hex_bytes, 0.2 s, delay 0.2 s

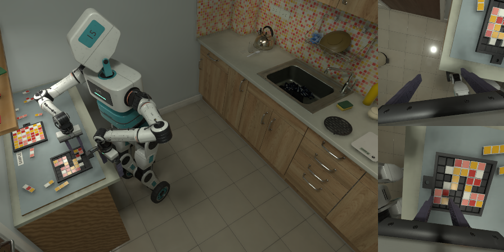R -670 1196 963, 1 100 0, -85 0 -53, 48. L -410 1150 800, 0 100 0, -78 0 63, 128. Base. Camera 1256, 1 72 70, 100 -1 0

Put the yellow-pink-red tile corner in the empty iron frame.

7F67FE853800800800B21800800800800800800000800800800
